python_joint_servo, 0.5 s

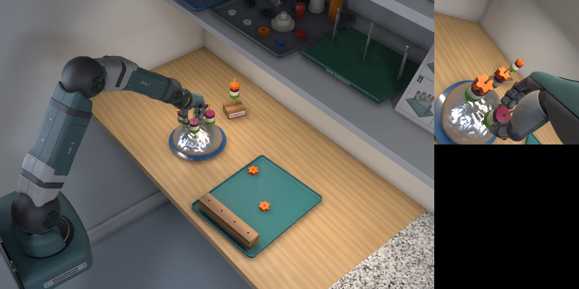R joints -19 34 100 8 0, 640 216 147, 2 1 -100, 94 33 2, 38, tips 15 20 125, 21 73 126, 4 73 125. Torso joints 676. Camera -37 -920 1316, 40 59 -70, 82 -57 -1
arm.servo_j([-0.332, 0.587, 1.748, 0.139, -0.001])
arm.gripper.move(0.038)
arm.move_thumb(0.015, 0.020, 0.125)
arm.move_index(0.021, 0.073, 0.126)
arm.move_middle(0.004, 0.073, 0.125)
torso.move(0.676)

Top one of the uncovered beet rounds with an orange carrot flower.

arm.servo_j([-0.284, 0.504, 1.752, 0.216, -0.001])
arm.gripper.move(0.037)
arm.move_index(0.021, 0.074, 0.126)
